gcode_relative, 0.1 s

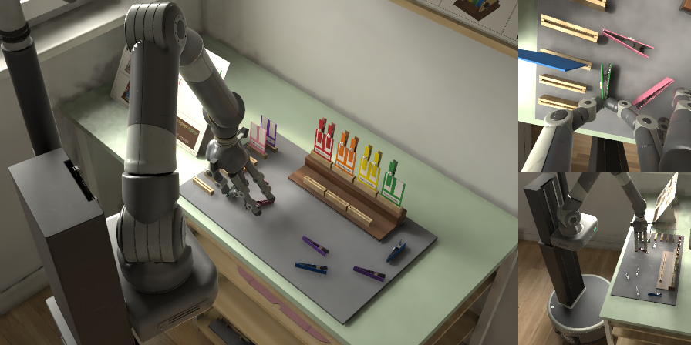R 396 294 38, 1 -1 -100, 42 -91 2, 1, tips 0 -14 176, 30 116 164, 0 11 177, -30 110 169. Base. Camera -231 -852 1361, 38 61 -69, 84 -54 0

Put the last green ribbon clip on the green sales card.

G91 G1 X-7.7 Y-10.9 Z1.2 A0.0 B0.0 C4.4 S0.0
M100 (index) 0.0 -2.3 1.2
